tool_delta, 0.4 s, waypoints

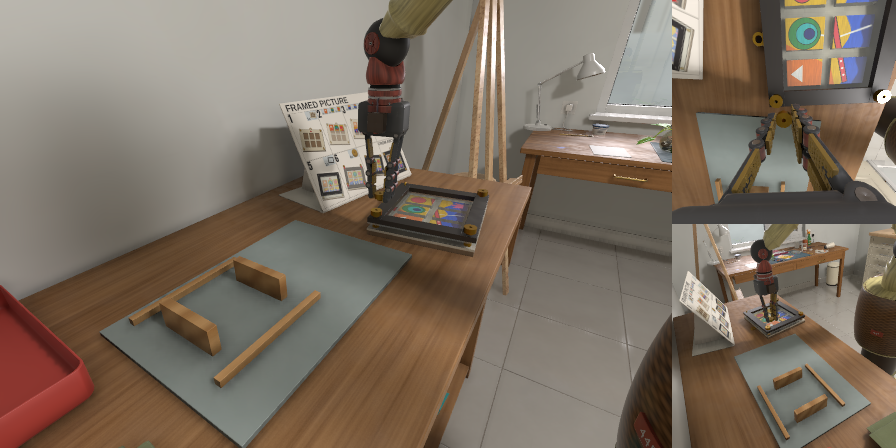R 92 262 695, 0 100 -2, 89 -1 -45, 23. Base. Camera 1218, -1 44 90, 100 1 0

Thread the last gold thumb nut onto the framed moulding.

R622496499500502467495 B500500500
